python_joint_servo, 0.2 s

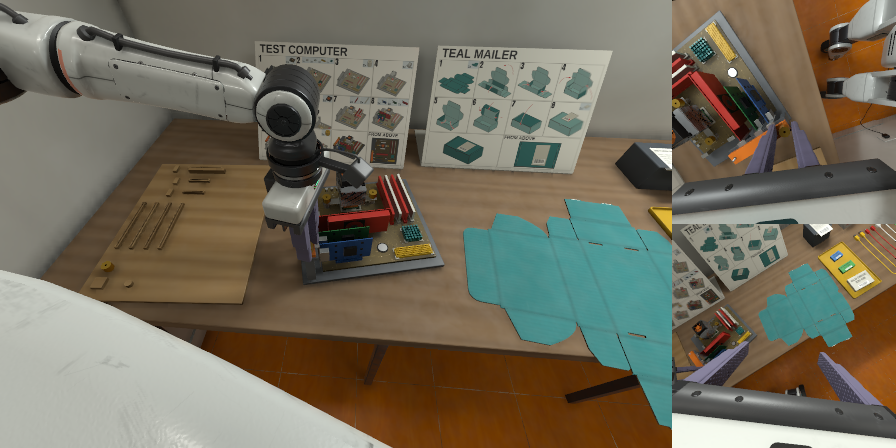R joints 120 56 -69 126 -72 107 -85, 369 -219 389, 42 3 -91, -34 -92 -19, 128. L joints 104 49 -108 120 94 -79 -14, 389 192 120, 0 0 -100, -99 -13 0, 28. Torso joints 385. Base. Camera 140 31 529, 59 26 -77, 40 -92 0
right.servo_j([2.088, 0.985, -1.199, 2.191, -1.260, 1.871, -1.476])
right.gripper.move(0.128)
left.servo_j([1.813, 0.847, -1.890, 2.087, 1.641, -1.371, -0.237])
left.gripper.move(0.028)
torso.move(0.385)
base.move(0.000, 0.000, 0.000)

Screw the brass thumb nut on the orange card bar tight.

left.servo_j([1.824, 0.842, -1.904, 2.085, 1.645, -1.364, 0.242])
